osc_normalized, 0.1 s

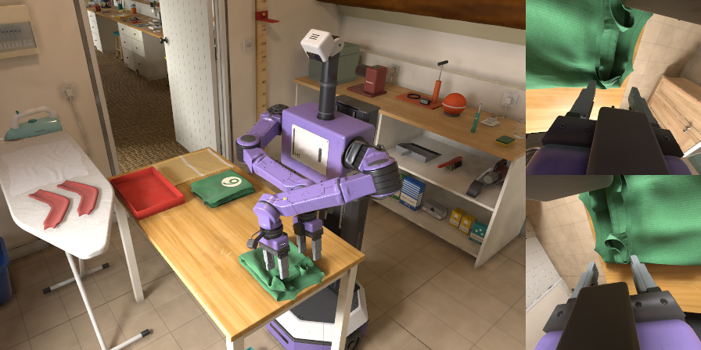R 366 269 882, 6 24 -97, -1 -97 -24, 61. L 502 266 882, 2 24 -97, 1 97 24, 61. Base. Camera 1105 967 1763, -53 -68 -50, -79 61 0

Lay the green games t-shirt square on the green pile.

[-0.002, -0.034, 0.012, 0.000, 0.000, 0.000, -0.29, 0.003, -0.037, 0.012, 0.000, 0.000, 0.000, -0.29, 0.000, 0.000, 0.000]
